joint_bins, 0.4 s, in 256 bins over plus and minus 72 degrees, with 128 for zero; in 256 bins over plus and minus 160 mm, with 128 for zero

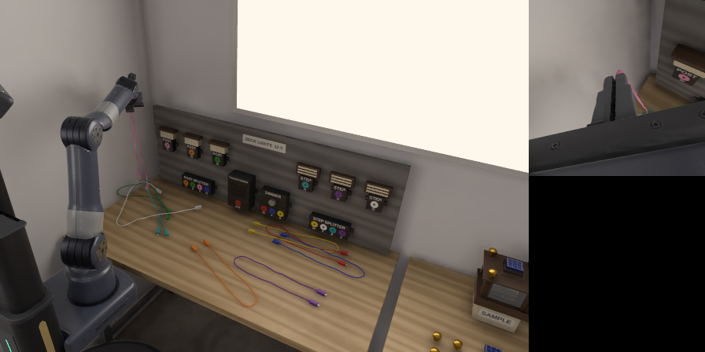R joints -21 22 56 23 55 -30, 598 287 447, 55 56 -63, 72 -70 1, 2. Torso joints 425. Base. Camera -563 -925 1037, 78 38 -49, 46 -89 4

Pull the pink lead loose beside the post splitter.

130 108 153 122 129 133 1 128 128 128 128
